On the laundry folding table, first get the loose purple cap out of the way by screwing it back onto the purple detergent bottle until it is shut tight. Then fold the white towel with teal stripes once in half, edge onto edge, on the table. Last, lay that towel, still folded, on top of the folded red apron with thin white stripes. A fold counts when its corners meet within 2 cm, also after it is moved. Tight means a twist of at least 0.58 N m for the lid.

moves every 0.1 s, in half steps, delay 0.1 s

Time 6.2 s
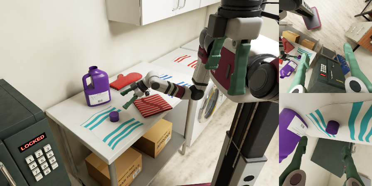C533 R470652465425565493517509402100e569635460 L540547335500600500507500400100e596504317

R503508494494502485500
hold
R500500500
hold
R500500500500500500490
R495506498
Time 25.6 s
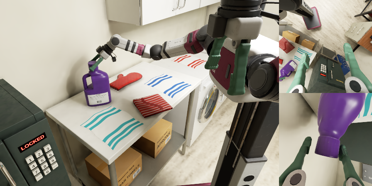C533 R422614505426564480526500403077e520591497 L540547335500600500507500400100e596504317

hold
hold
hold
hold
R497500504500502500500
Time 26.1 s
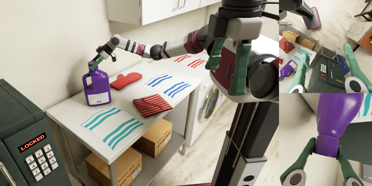C533 R422614505426564481526500403055e520591497 L540547334500600500507500400100e596504317

R497500504500510500500
R497500504500522500500
R498502505500534500500
R498502505500544500500
R500502504501548502500
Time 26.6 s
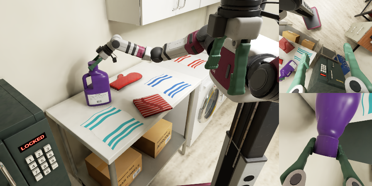C533 R421614506424564492511500401054e521595494 L540547335500600500507500400100e596504317

R500502504501548502500
R499500507500548500500
R501500506498548501500
R501502506498550501500
R503502505498550501500
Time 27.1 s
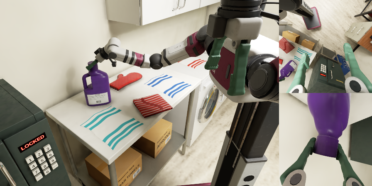C533 R422614507428564527466501406054e518599482 L540547335500600500507500400100e596504317

R503502505498548501500
R502502503498546501500
R502500503498538501500
R503500501498526501525
R500500500499514503500
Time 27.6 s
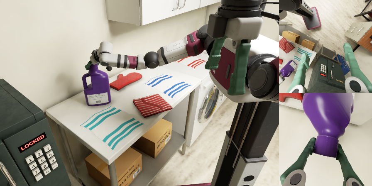C533 R422614509446564555429501430054e511590470 L540547335500600500507500400100e596504317

hold
R499500498
hold
hold
hold
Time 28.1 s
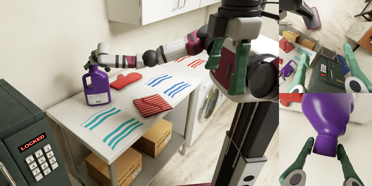C533 R422614509449564558425500434071e510588468 L540547335500600500507500400100e596504317

hold
R501500502500498500500
R500500500499486498500
R497500499499470498500
R496502497500452500500
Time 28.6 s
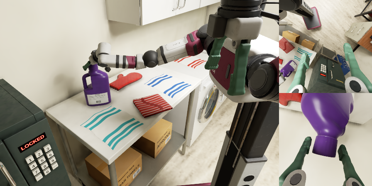C533 R422614508447564555428500431080e510590470 L540547335500600500507500400100e596504317

R498500497500438500500
R498500497500432500500
R497500495500432500500
R499500494500432500500
R500500491500432500500
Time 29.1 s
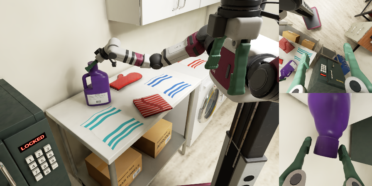C533 R422614507427564524470500405080e519599485 L540547335500600500507500400100e596504317

R500500491499432498500
R502500495499434498500
R503496496498446501500
R503496496498460501462
R503498496500478500500
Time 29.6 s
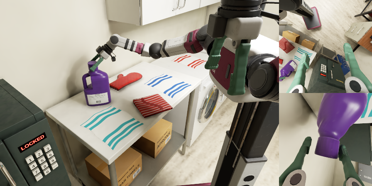C533 R422614506428564473535500406080e519587497 L540547335500600500507500400100e596504317

hold
hold
hold
R500500500
hold
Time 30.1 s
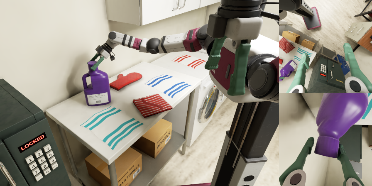C533 R422614505431564467544501410066e516582497 L540547335500600500507500400100e596504317

R498500501500500500500
hold
hold
hold
R497500504500510500500
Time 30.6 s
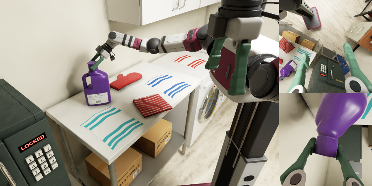C533 R422614505431564466544500410055e516582496 L540547335500600500507500400100e596504317

R497502504500522500500
R497502504500534500500
R497502506500544500500
R497502506500548500500
R498502505500548500500
